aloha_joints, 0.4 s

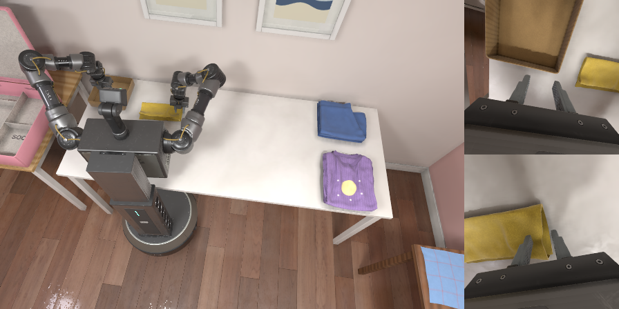R joints 108 25 -123 113 -55 6 -4, 481 -170 830, 0 10 -99, -2 -99 -10, 38. L joints 129 31 -125 116 -63 20 -14, 495 242 971, 8 -1 -100, -9 -100 0, 46. Torso joints 644. Base. Camera -659 -468 2344, 48 -2 -88, 2 -100 4
[2.258, 0.543, -2.181, 2.026, -1.100, 0.344, -0.253, 0.42, 1.889, 0.435, -2.145, 1.972, -0.961, 0.113, -0.064, 0.35, 0.644, 0.000, 0.000, 0.000]

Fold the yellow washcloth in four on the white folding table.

[2.258, 0.543, -2.181, 2.027, -1.100, 0.344, -0.253, 0.42, 1.870, 0.432, -2.150, 1.965, -0.955, 0.097, -0.070, 0.35, 0.644, 0.000, 0.000, 0.000]
